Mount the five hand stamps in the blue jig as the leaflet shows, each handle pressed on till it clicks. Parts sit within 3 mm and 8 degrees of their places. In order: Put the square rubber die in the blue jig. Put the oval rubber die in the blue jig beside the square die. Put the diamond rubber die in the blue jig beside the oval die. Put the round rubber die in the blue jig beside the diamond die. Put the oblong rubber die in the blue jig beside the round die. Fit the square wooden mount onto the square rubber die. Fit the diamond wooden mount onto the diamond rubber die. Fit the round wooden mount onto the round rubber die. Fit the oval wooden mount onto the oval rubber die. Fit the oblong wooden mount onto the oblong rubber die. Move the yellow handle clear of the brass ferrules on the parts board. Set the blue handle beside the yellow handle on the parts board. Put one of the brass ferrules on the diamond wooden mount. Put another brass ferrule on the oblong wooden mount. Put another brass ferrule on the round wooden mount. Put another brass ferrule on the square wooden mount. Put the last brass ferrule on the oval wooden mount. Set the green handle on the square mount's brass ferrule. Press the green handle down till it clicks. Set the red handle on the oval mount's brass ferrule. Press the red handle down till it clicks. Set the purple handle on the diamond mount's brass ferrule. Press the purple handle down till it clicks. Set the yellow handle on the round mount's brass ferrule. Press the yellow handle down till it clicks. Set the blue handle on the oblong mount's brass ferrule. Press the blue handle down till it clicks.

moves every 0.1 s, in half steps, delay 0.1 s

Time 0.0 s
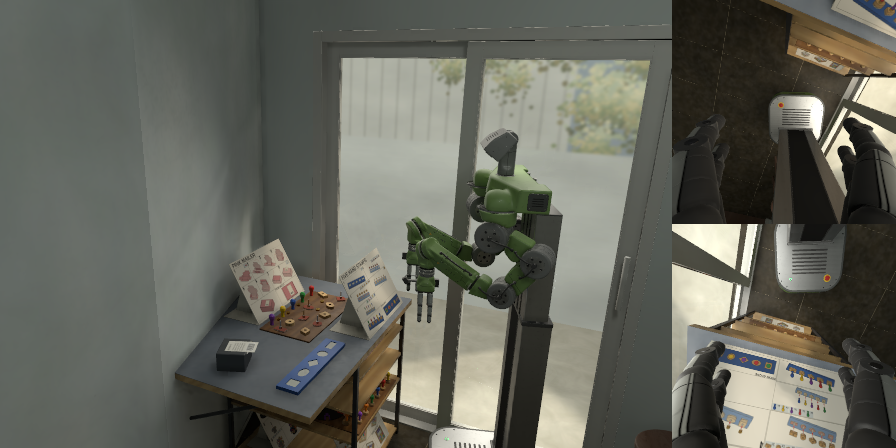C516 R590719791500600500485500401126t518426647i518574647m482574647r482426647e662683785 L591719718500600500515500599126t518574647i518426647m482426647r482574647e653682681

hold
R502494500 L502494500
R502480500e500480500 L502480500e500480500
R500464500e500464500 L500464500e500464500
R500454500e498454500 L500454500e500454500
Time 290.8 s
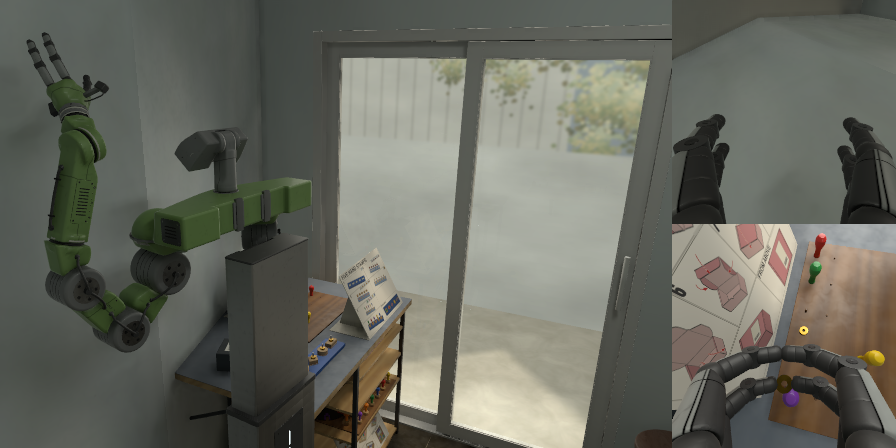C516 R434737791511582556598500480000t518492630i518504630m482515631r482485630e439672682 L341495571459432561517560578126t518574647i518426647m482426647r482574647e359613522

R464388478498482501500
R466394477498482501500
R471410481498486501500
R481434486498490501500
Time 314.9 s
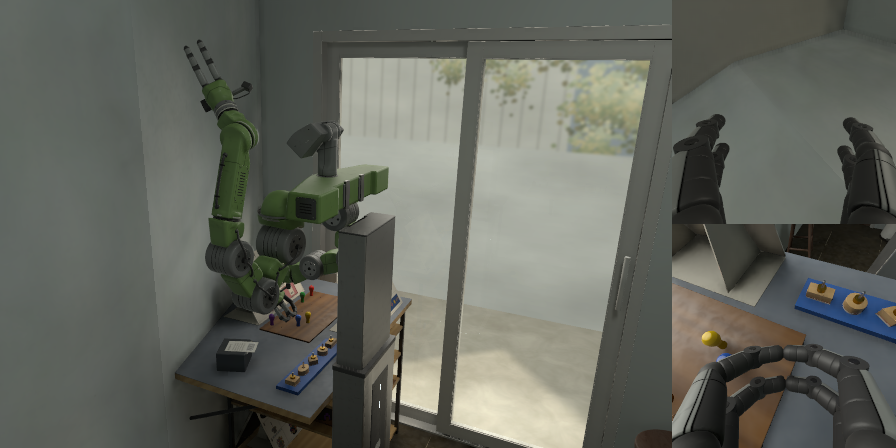C516 R461746751564577499497501400000t518493631i518507631m482508631r482494632e486673719 L413495620454432557510560580126t518574647i518426647m482426647r482574647e435613573

R535504375496512502500i500495497m500497497e561496461
R538508375497508504500e568510466
R540512376498506505500m500497499e572510473
R540512376498504505500e567510485
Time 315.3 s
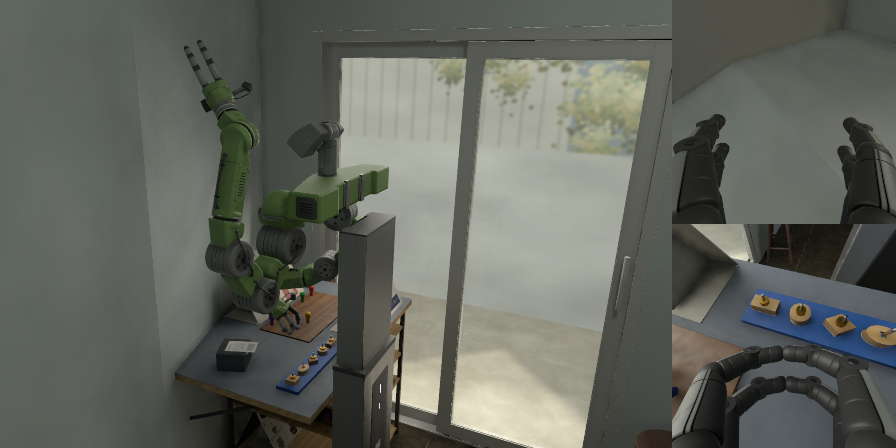C516 R468747724562578494489501401000t518493630i518506630m482508630r482495630e500671711 L413495620454432557510560580126t518574647i518426647m482426647r482574647e435613573

R540512376497504506500
R541512378497504506500i500497498
R537512383497504506500
R530514404498504505500t500501499
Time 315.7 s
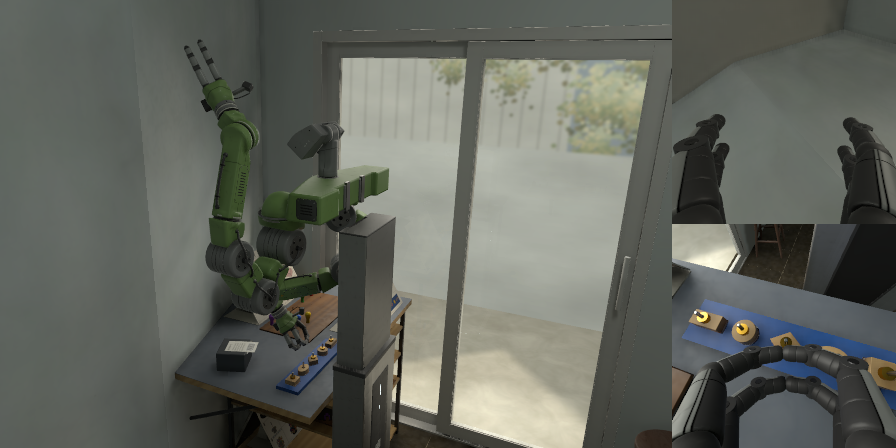C516 R476749698558581494488501401000t518493630i518506630m482508630r482495630e512672709 L413495620454432557510560580126t518574647i518426647m482426647r482574647e435613573

R522512431r500503498
R511506462496504502500
R504502486
hold
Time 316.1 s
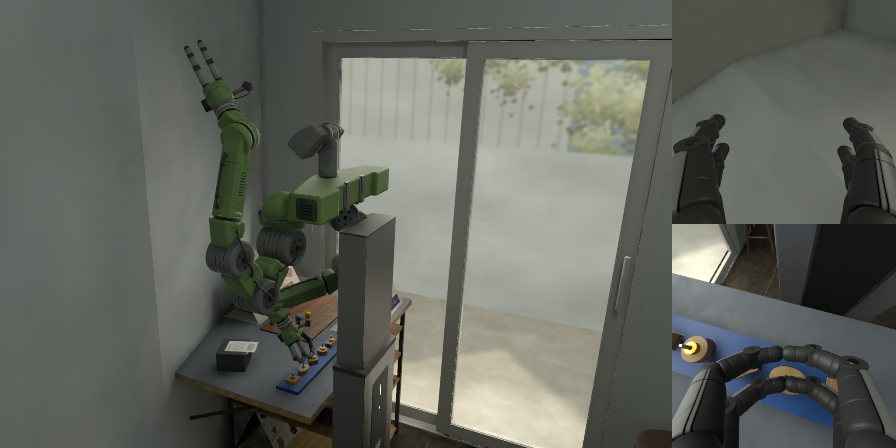C516 R481752683555583493486501401000t518493630i518506630m482508630r482495630e514672711 L413495620454432557510560580126t518574647i518426647m482426647r482574647e435613573

Rm500498498r500502498
hold
Rt500497500i500503500m500502500r500497500
Rt500488502i500512501m500510501r500488501
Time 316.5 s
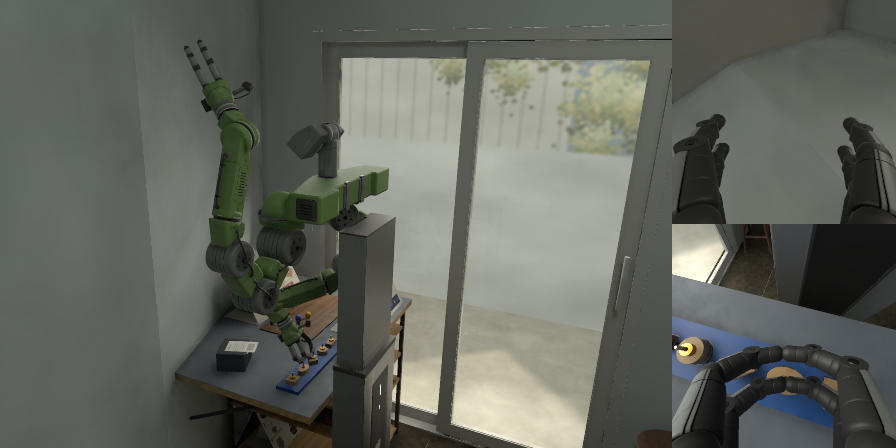C516 R481752682555583492485500401000t518493630i518506630m482508630r482495630e515673711 L413495620454432557510560579126t518574647i518426647m482426647r482574647e435613573

Rt500484502i500517501m500514501r500483501
Rt500487501i500515500m500513500r500485500
hold
Rt500499499m500503500
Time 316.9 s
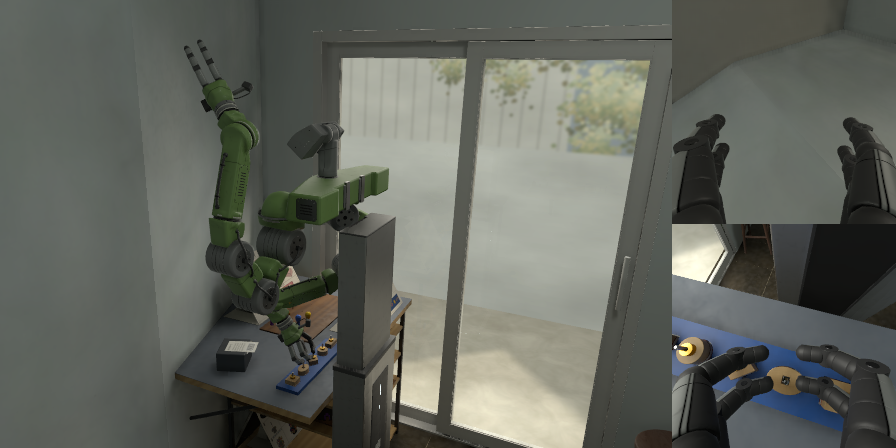C516 R481752682555583492485500401028t518477632i518521631m482521630r482479631e515673711 L413495620454432557510560579126t518574647i518426647m482426647r482574647e435613573

Ri500501500r500499500
Rt500501499
Ri500499500
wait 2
R491488525500496500500e501502497
R480478552500490500500
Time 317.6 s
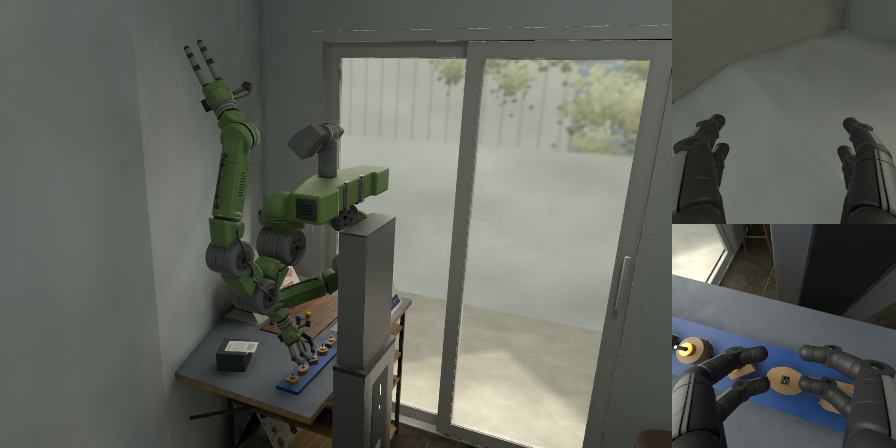C516 R481751683555583492486500401030t518477631i518523630m482523631r482477630e515673711 L413495620454432557510560579126t518574647i518426647m482426647r482574647e435613573

R467480581501484502500
R457486607501478502500
R452488619501476502500
R452488621502474504500
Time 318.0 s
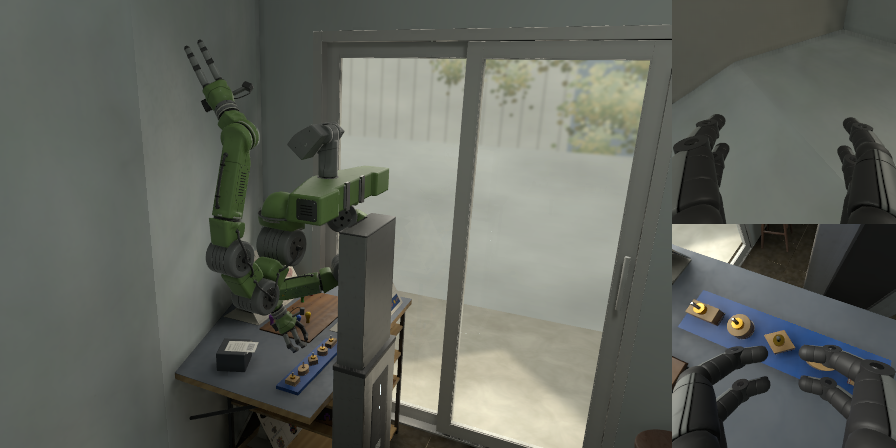C516 R473748701555583498498499400029t518477631i518523630m482523631r482477630e513673709 L413495620454432557510560579126t518574647i518426647m482426647r482574647e435613573

R452488621502474504500
R452490623504474503500
R458490625504474503500e456514510
R463490626503474501500e456500515
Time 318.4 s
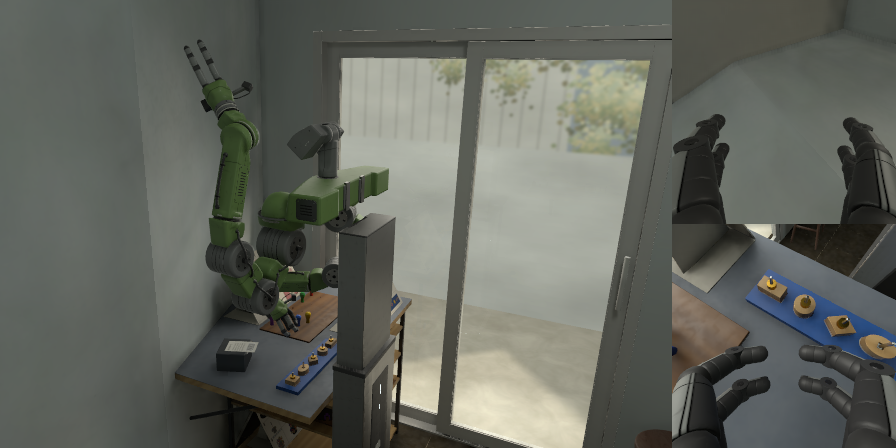C516 R463745727553584507515499401029t518477631i518523630m482523631r482477630e505677709 L413495620454432557510560579126t518574647i518426647m482426647r482574647e435613573

R469490628503472501500e459502520
R473492628504472503500
R481494630504472503500
R488494631503470501500
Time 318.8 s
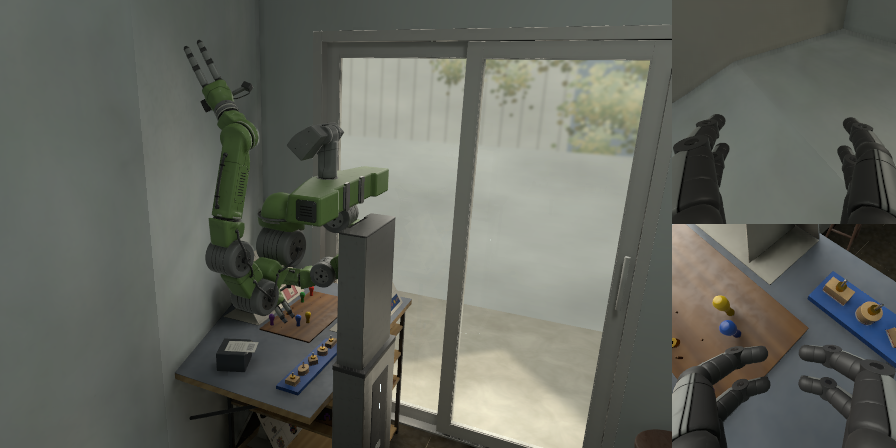C516 R456744754551585516533499406029t518477631i518523630m482523631r482477630e495678713 L413495620454432557510560579126t518574647i518426647m482426647r482574647e435613573

R497496631504470500500
R505498631504470500500
R506504630504470500500
R505512629506470499500
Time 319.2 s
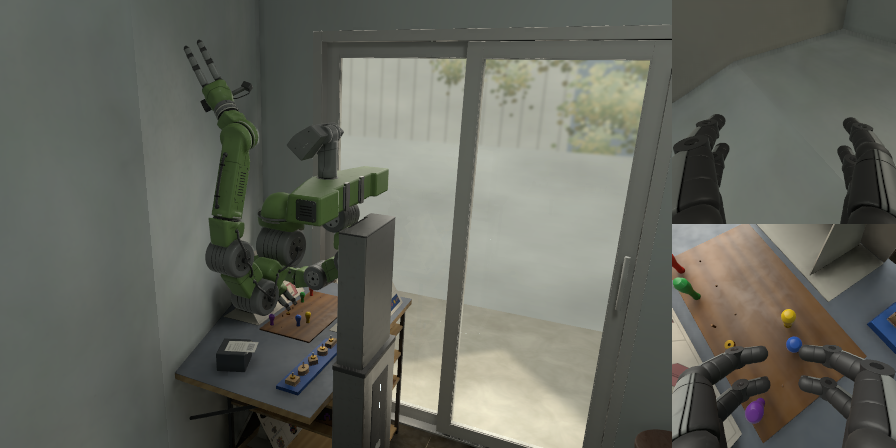C516 R455744782547584526551498414029t518477631i518523630m482523631r482477630e490684720 L413495620454432557510560579126t518574647i518426647m482426647r482574647e435613573

R503532621506474499500
R499550607504478500500
R495556580503484501500
R493550551503488501500
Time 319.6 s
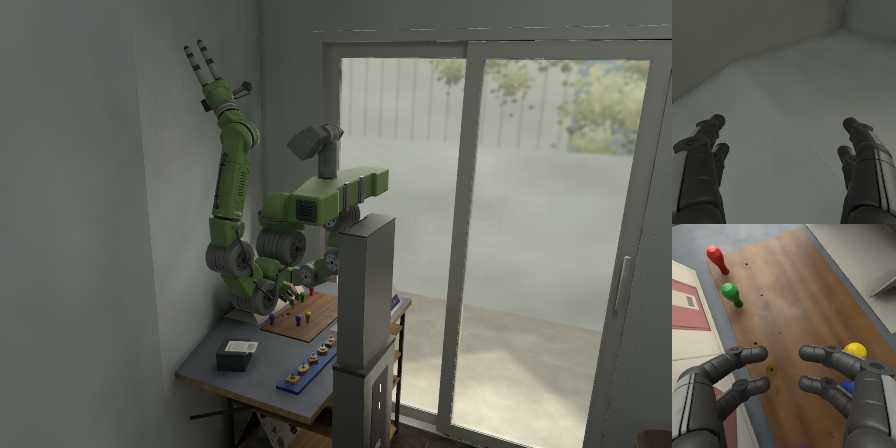C516 R455752806543583535564498423029t518477631i518523630m482523631r482477630e484687731 L413495620454432557510560579126t518574647i518426647m482426647r482574647e435613573

R498530526
R499510507
hold
hold
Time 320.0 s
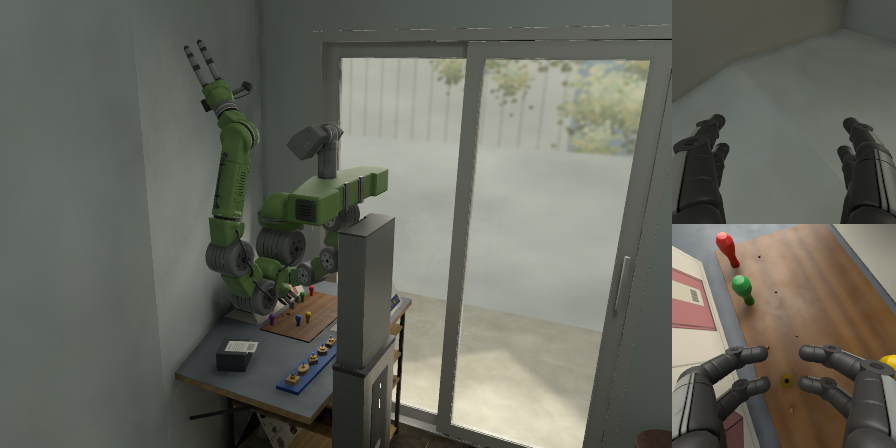C516 R454757811542583537567499426029t518477631i518523630m482523631r482477630e481687735 L413495620454432557510560579126t518574647i518426647m482426647r482574647e436613573

hold
R501500502
R503510501e498488501
R504526500501500502500e497492504
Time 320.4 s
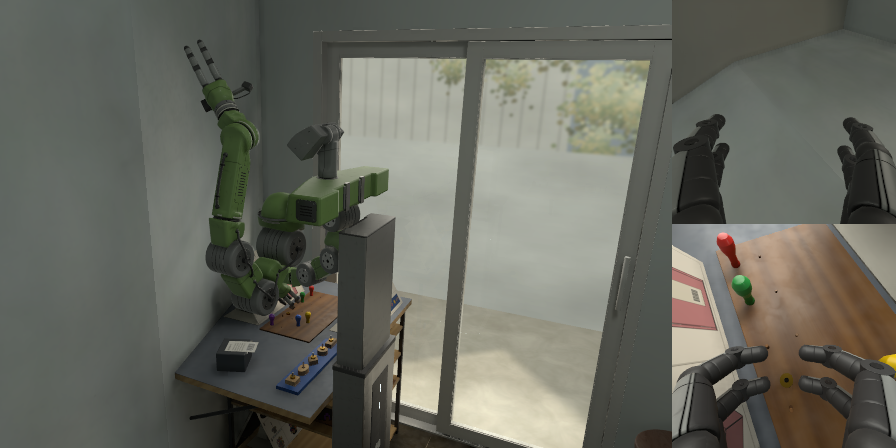C516 R454757811542583537567500426029t518477631i518523630m482523631r482477630e481688735 L413495620454432557510560579126t518574647i518426647m482426647r482574647e435613573

R504538498
R504542498
R502530499
hold
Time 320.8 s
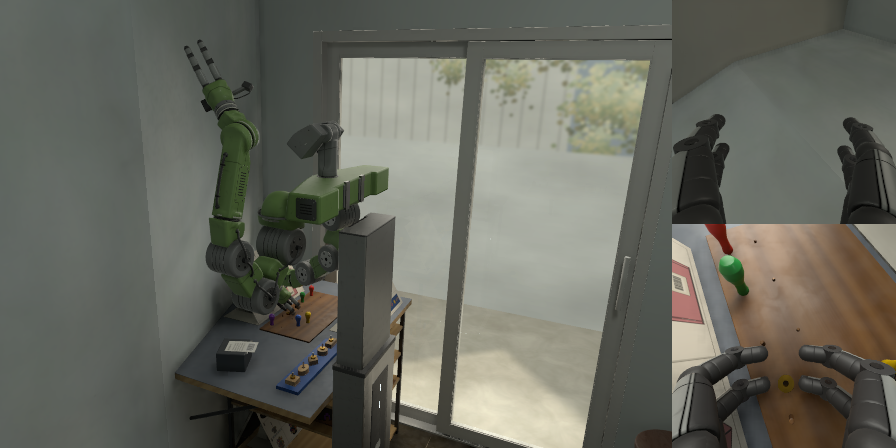C516 R454765810542583537567500426029t518477631i518523630m482523631r482477630e480687736 L413495620454432557510560579126t518574647i518426647m482426647r482574647e436613573

R504502498
hold
hold
hold
hold
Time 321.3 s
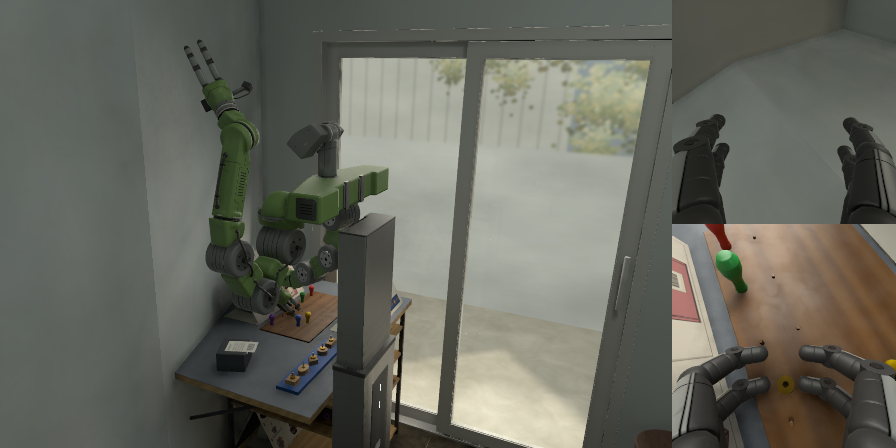C516 R454766810541583538567500426029t518477631i518523630m482522630r482477630e480687736 L413495620454432557510560579126t518574647i518426647m482426647r482574647e436613573

R504502498
hold
Rm500501501
hold
Rr500501500
Rt500503500i500497500m500498501r500503500
Rt500505500i500495500m500496500r500505500
Rm500495500
Rt500503500i500495500m500495500r500505500
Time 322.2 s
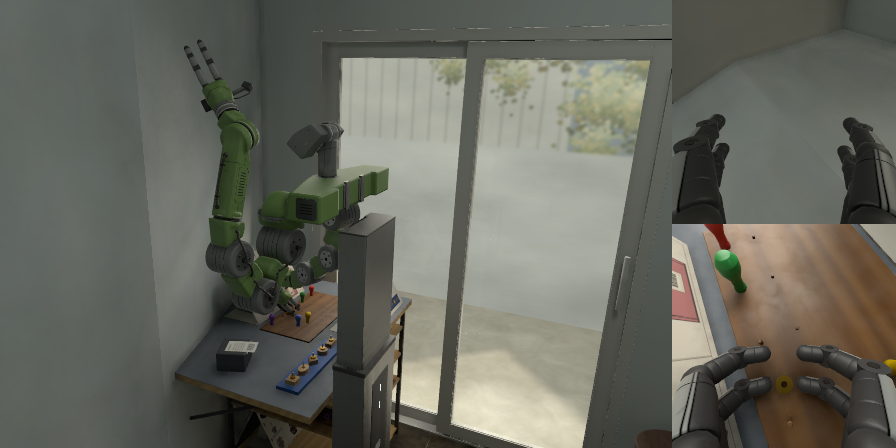C516 R455766810541583538567500426023t518481631i518519630m482520630r482480630e480687736 L413495620454432557510560579126t518574647i518426647m482426647r482574647e435613573

Rt500503500i500495500m500495500r500505500
Ri500495500m500495500r500505500
Rt500503500i500495500r500505500
Rt500503500i500495500m500501500r500499500
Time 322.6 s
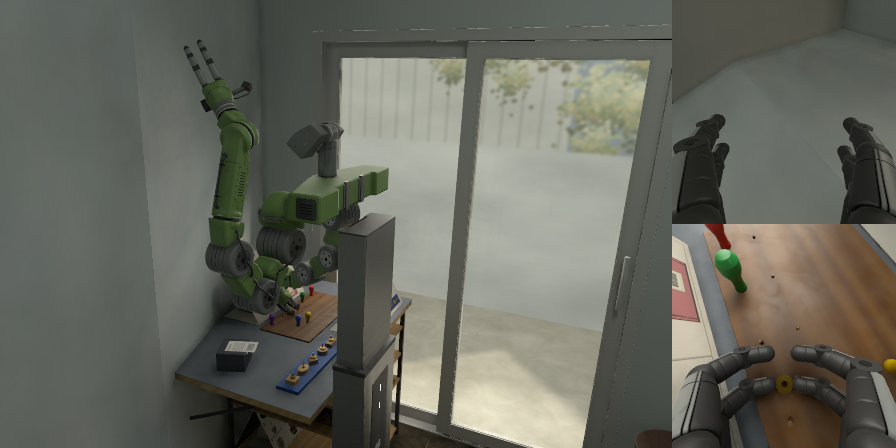C516 R454766810541583538567500426014t518484631i518514630m482516630r482484631e480687736 L413495620454432557510560579126t518574647i518426647m482426647r482574647e435613573

Rt500504500i500495500m500501500r500499500
Rt500504500i500495500
Rt500504500i500495500
Rt500504500i500495500
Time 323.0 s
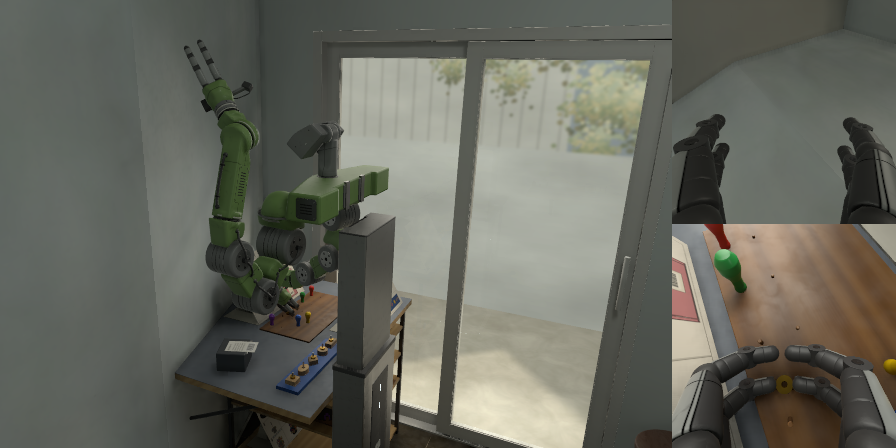C516 R455766810541583538567500426003t518489631i518508631m482516630r482484630e480687736 L413495620454432557510560579126t518574647i518426647m482426647r482574647e435613573

Rt500504500
Rt500504500
Rt500504500
Rt500500499i500498499m500499500r500501500
Rt500500498i500496497m500497499r500503499
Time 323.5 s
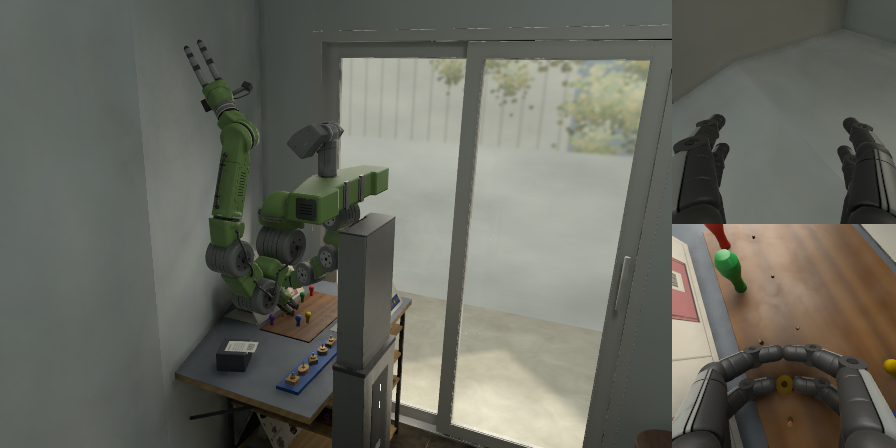C516 R455766810541583538567500426000t518492631i518506631m482516630r482484630e480687736 L413495620454432557510560579126t518574647i518426647m482426647r482574647e435613573

hold
Rt500502498i500495498m500497499r500504499
Rt500502499m500497499
hold
Rr500503499
Ri500497498
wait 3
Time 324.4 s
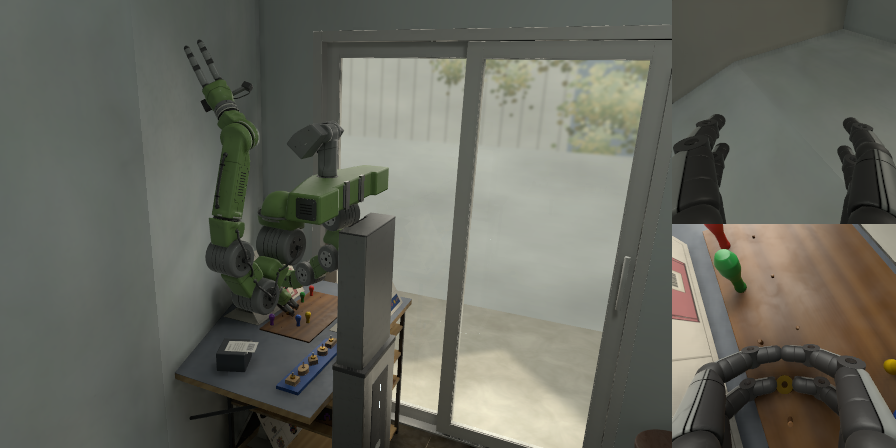C516 R455766810541583538567500426000t518491630i518504630m482516630r482484630e480687736 L413495620454432557510560579126t518574647i518426647m482426647r482574647e435613573

hold
hold
Ri500498498
Rt500501499
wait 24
R502492499
R502484499
R501480502
R501480502
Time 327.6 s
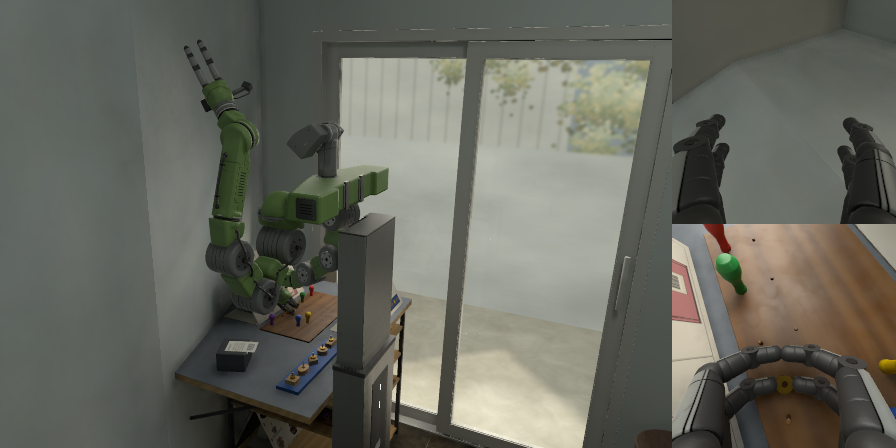C516 R455764810541583538567500426000t518491630i518504630m482516630r482485630e481687735 L413495620454432557510560579126t518574647i518426647m482426647r482574647e435613573

R503488501
hold
hold
hold
hold
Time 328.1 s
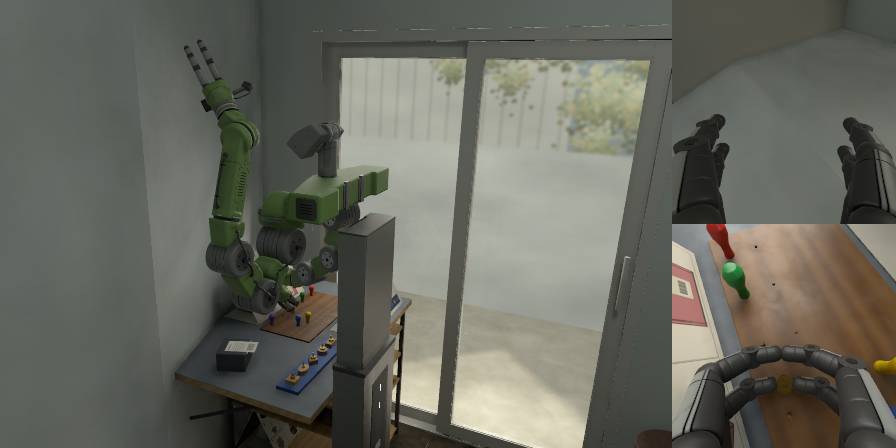C516 R455762810541583538567500426000t518491630i518504630m482516630r482485630e481687735 L413495620454432557510560579126t518574647i518426647m482426647r482574647e436613573

hold
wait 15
R503472496
R504446491500502500500
R507436462500508500500
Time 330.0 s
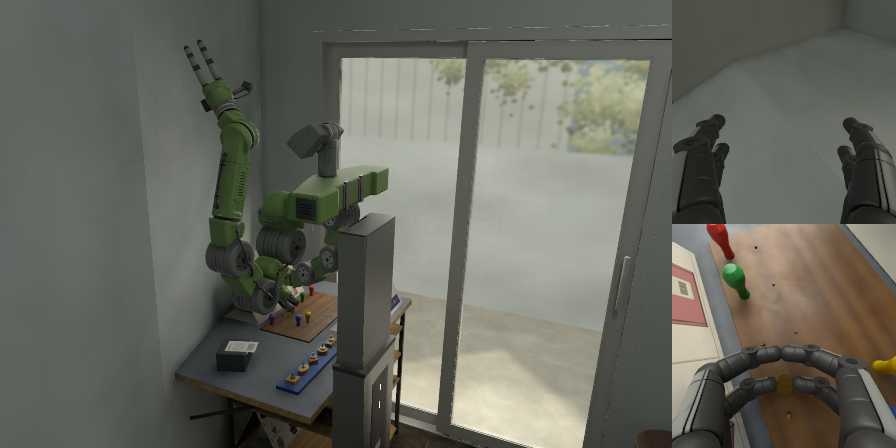C516 R455760810541583538567500426000t518491630i518504630m482516630r482485630e482687734 L413495620454432557510560579126t518574647i518426647m482426647r482574647e436613573

R513444427500514500500
R519462395500520500500
R521480378498524501500
R521490371497526499500
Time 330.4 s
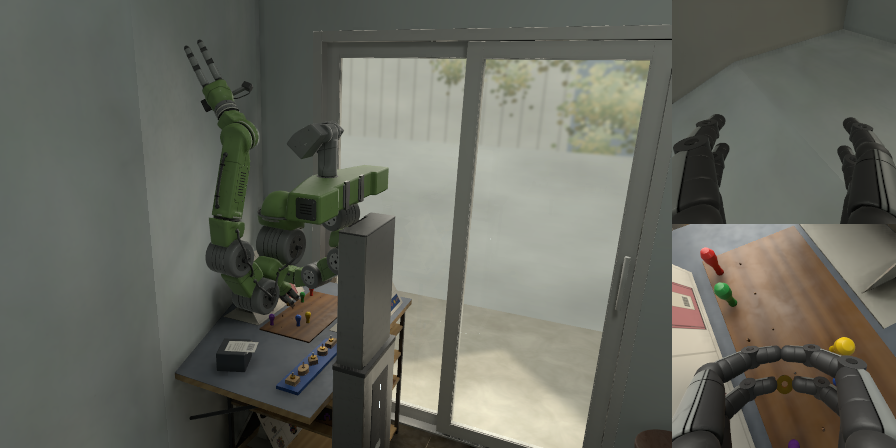C516 R457749796543583535560502420000t518491630i518504630m482516630r482485630e488686725 L413495620454432557510560580126t518574647i518426647m482426647r482574647e436613573

R523492370497528499500
R523494370497528499500
R525494369496528497500
R527496368496528497500
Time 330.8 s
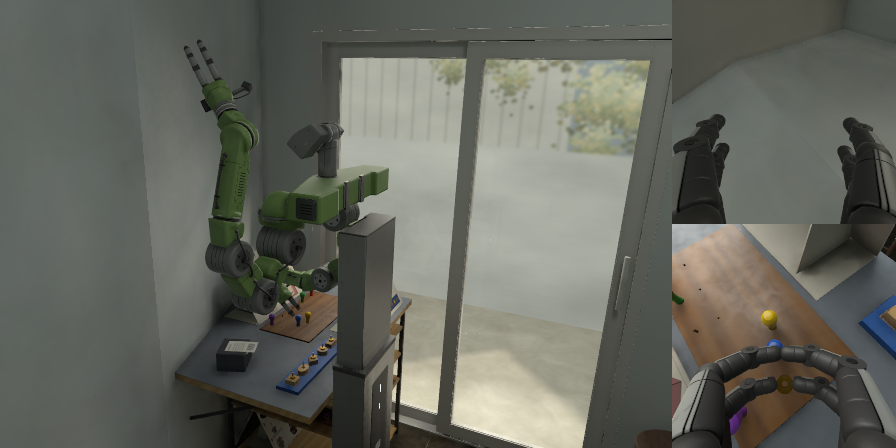C516 R461747768548584526545502411000t518491630i518504630m482516630r482485630e497684714 L413495620454432557510560580126t518574647i518426647m482426647r482574647e435613573

R528500369497528499500
R529502369497528499500
R531504368495530498500t500501499i500498499e533468489
R534506368495530498500e533484494
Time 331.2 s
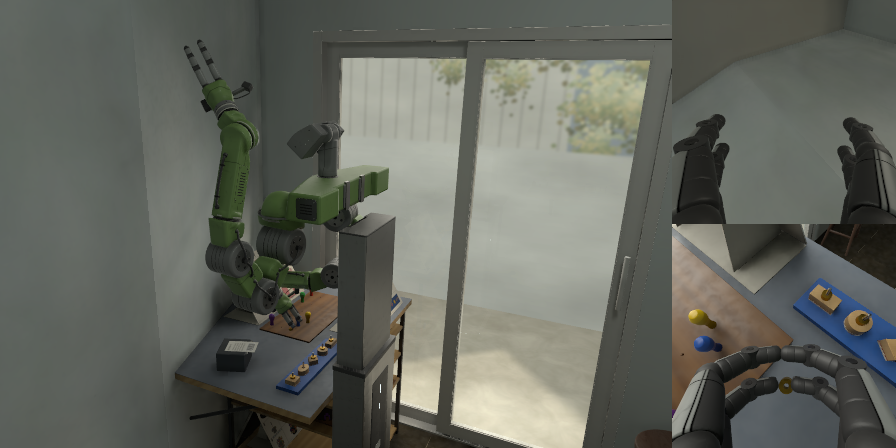C516 R466746740552584517527503404000t518491630i518504630m482514629r482486629e506676709 L413495620454432557510560580126t518574647i518426647m482426647r482574647e435613573

R536510372496528497500t500499500i500501500m500500501r500501501e533496498
R538512371496528497500t500502500m500497501r500503501e530500505
R538512371496530497500r500503501e524500507
R538514373496530497500t500503500m500496500r500504500e520502512
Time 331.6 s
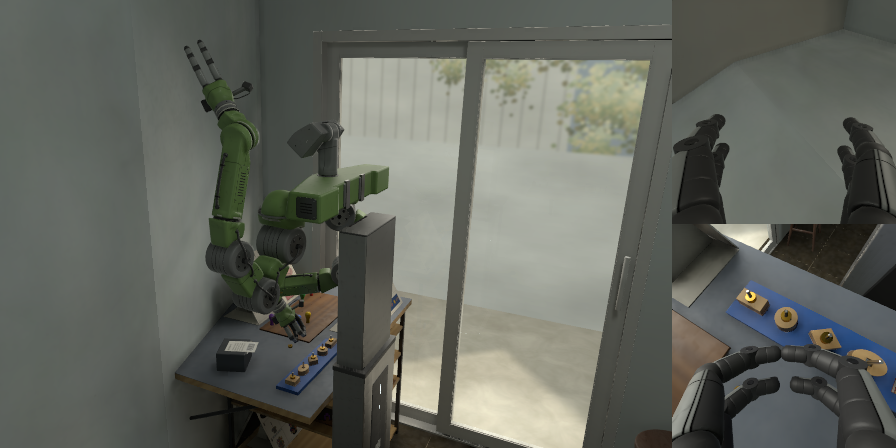C516 R473748712554584506508502400000t518491630i518505630m482513630r482488630e513674709 L413495620454432557510560580126t518574647i518426647m482426647r482574647e435613573

R537514378496528497500t500503500i500499500m500496500r500505500e514504513
R530516400496522500500m500496500
R522516427496516500500m500496501r500504501
R512510459m500496500r500503500
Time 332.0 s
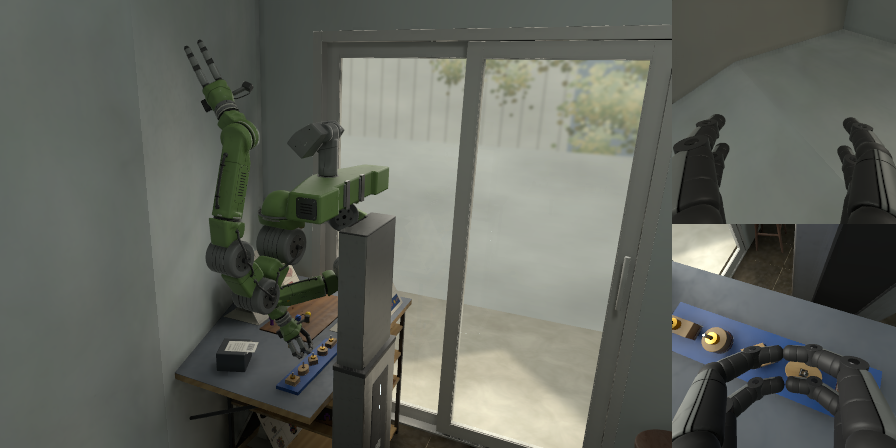C516 R480751687555584496490502400000t518493631i518506631m482508630r482493630e516675711 L413495620454432557510560580126t518574647i518426647m482426647r482574647e435613573

R504504486t500502498i500496497m500497498r500503498
Rr500503497
Ri500496498
hold
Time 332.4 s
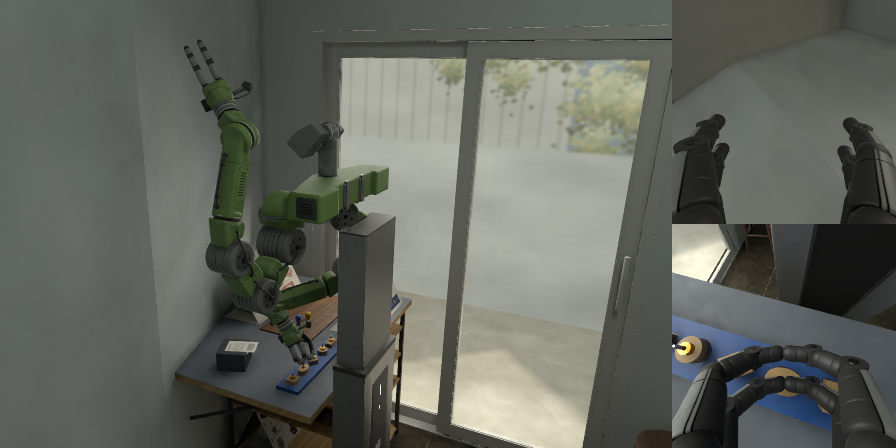C516 R481752682555583493487501401000t518494631i518506630m482507630r482494630e515676712 L413495620454432557510560579126t518574647i518426647m482426647r482574647e435613573

Rr500503499
hold
R501500502
hold
Ri500497498
hold
Rt500501499
R499488507t500500499i500499499m500499499r500500499
R497468515500496500500t500493500i500507500m500506500r500493500
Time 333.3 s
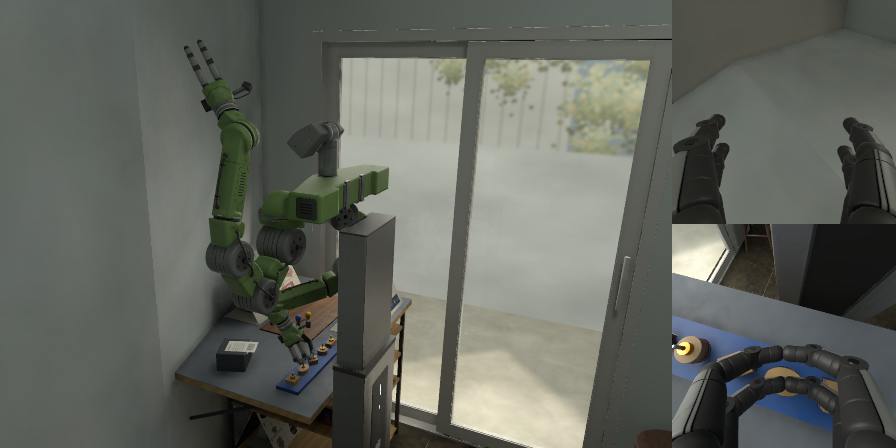C516 R481752682555583493487500401000t518493630i518506630m482507630r482494630e515676712 L413495620454432557510560579126t518574647i518426647m482426647r482574647e435613573

R491468539500484500500t500486502i500515501m500513501r500486501e501488497
R480488569500468500500t500485501i500517501m500515501r500484501
R472510597502458499500t500490500i500512500r500489500
R468522610502452499500t500496499m500505500
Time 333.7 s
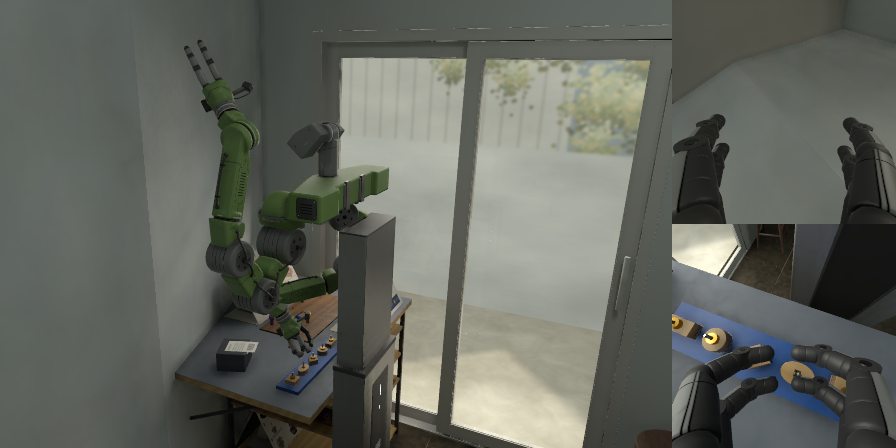C516 R479747690555583499498500400021t518481632i518518631m482517631r482483631e516674711 L413495620454432557510560579126t518574647i518426647m482426647r482574647e435613573

R465528616502448499500
R464530619502446499500e487532493
R464530619503444501500t500501500i500499500
R464530619503444501500
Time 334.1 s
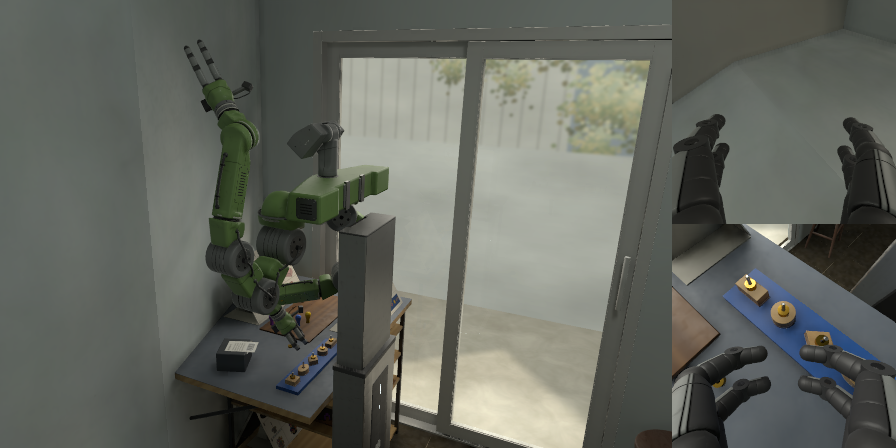C516 R471753714553583518533499406031t518477631i518523631m482522631r482478630e512681709 L413495620454432557510560579126t518574647i518426647m482426647r482574647e435613573

R467526604503452501500
R475520581504462503500
R484512554504474503500
hold
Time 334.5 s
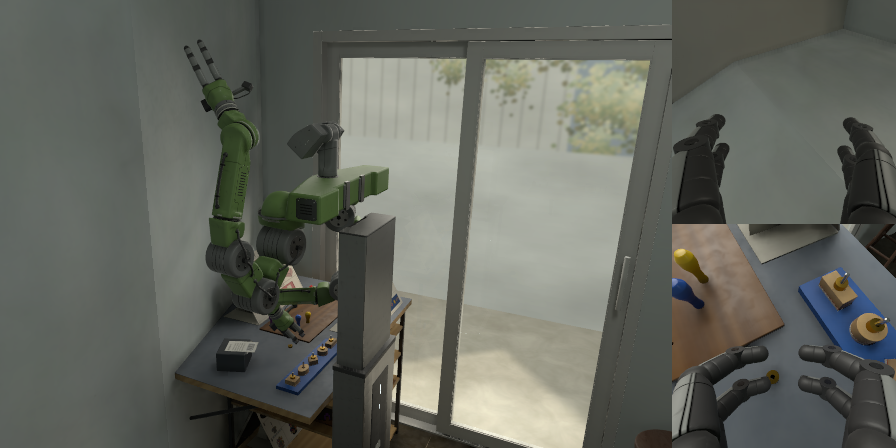C516 R464758736545583534562499422029t518478631i518522630m482522631r482478630e511690708 L413495620454432557510560579126t518574647i518426647m482426647r482574647e435613573

R499502507501494502500
hold
R503500501
hold
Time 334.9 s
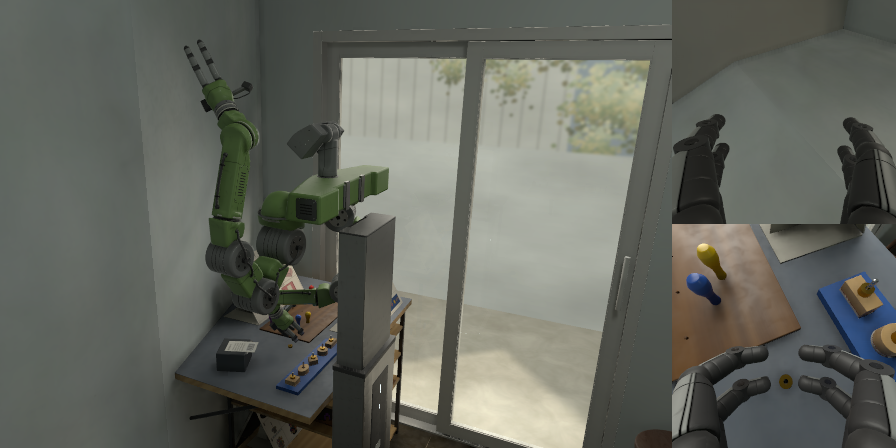C516 R463759739542583537567499426029t518478631i518522630m482522631r482478630e512692708 L413495620454432557510560579126t518574647i518426647m482426647r482574647e435613573

R502510499
R502528499501500502500
R502538499
R502540499
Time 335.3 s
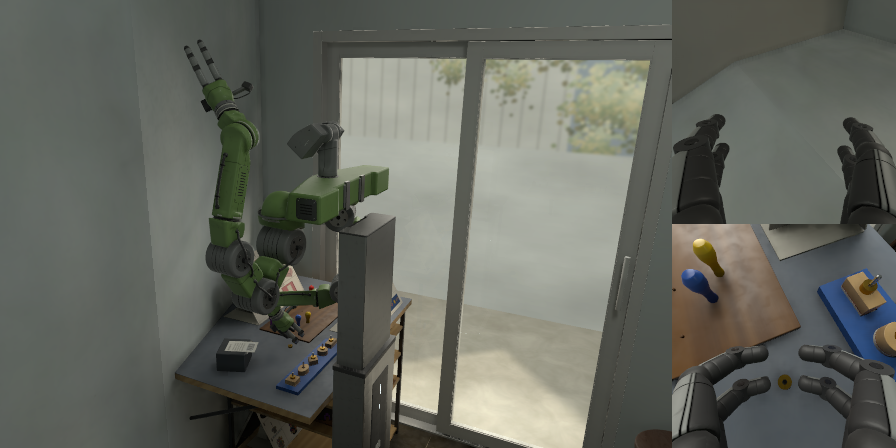C516 R463762739542583537567500426029t518478631i518522630m482522631r482478630e512692708 L413495620454432557510560579126t518574647i518426647m482426647r482574647e435613573

R502530499
R500514500
hold
hold
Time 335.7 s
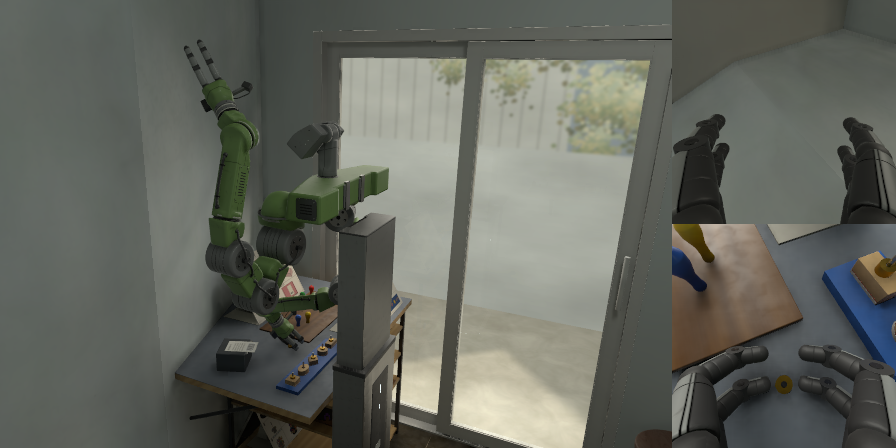C516 R463768739542583538567500426029t518478631i518522630m482522630r482478630e511694708 L413495620454432557510560579126t518574647i518426647m482426647r482574647e435613573

R503502501
Rt500505500i500495500m500495500r500505500
hold
Ri500495500
Rt500503500i500495500m500496501r500505501
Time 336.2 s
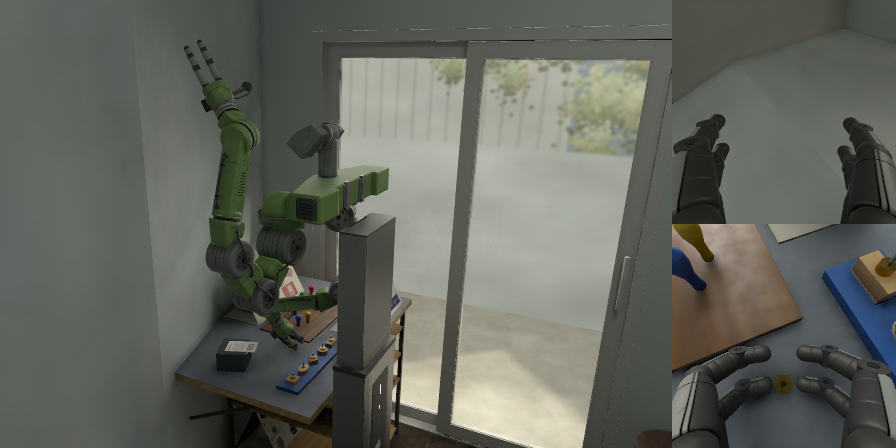C516 R463768738541583538567500426022t518481631i518519631m482519630r482481630e511694708 L413495620454432557510560579126t518574647i518426647m482426647r482574647e435613573

Ri500495500m500496501
Rt500503500i500495500m500496500r500505500
Rt500503500i500495500m500501500r500500499
Rt500504500i500495500m500501500r500500499
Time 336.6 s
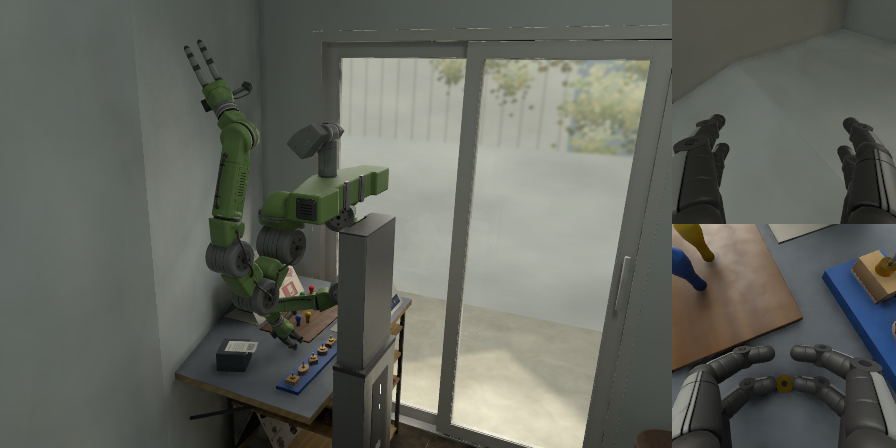C516 R463768738541583538567501426013t518484631i518514631m482516631r482484631e511694708 L413495620454432557510560580126t518574647i518426647m482426647r482574647e435613573

Rt500504500i500495500
Rt500504500i500495500
Rt500504500i500495500
Rt500504500
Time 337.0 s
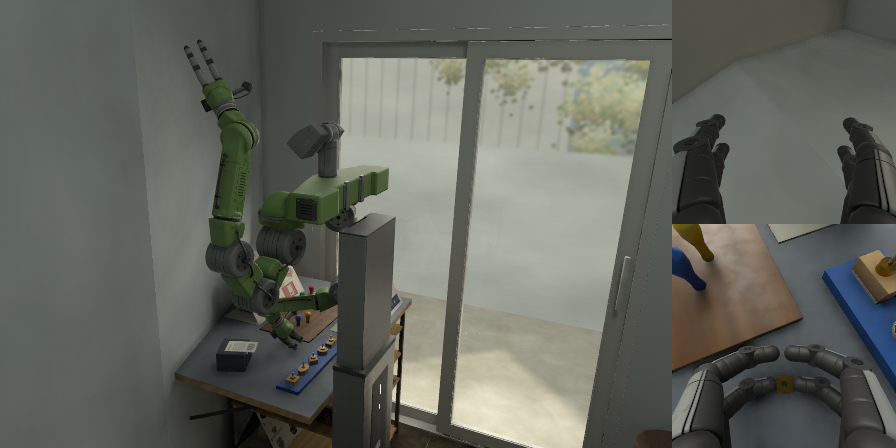C516 R463768738541583538567500426003t518489631i518508631m482517630r482484630e511694708 L413495620454432557510560579126t518574647i518426647m482426647r482574647e435613573

Rt500504500
Rt500504500
Rt500500499i500498499m500499500r500501500
Rt500500498i500496497m500497499r500503499
hold
Rt500502498i500496498m500496499r500504499
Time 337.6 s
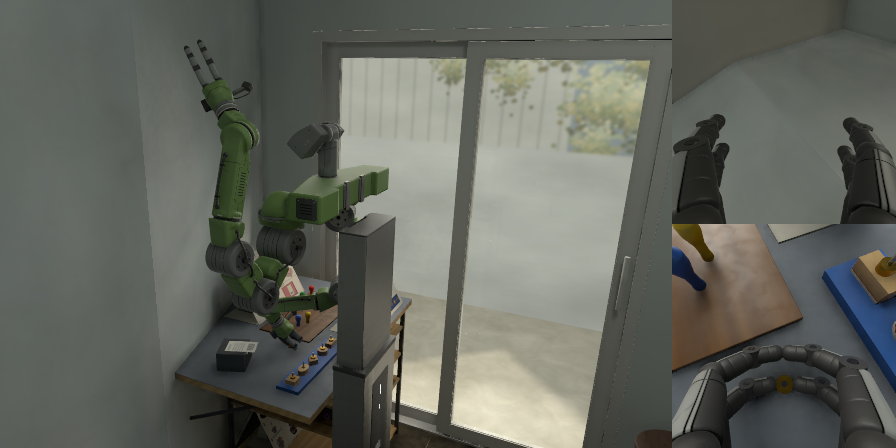C516 R463768738541583537567500426000t518492631i518505630m482516630r482484630e511694708 L413495620454432557510560579126t518574647i518426647m482426647r482574647e435613573

R501500502m500497499
Rt500502499
Rr500503499
hold
hold
hold
hold
hold
hold
hold
hold
hold
hold
hold
Rt500501499
hold
hold
hold
hold
hold
hold
hold
Ri500498499
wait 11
R504476498t500501499
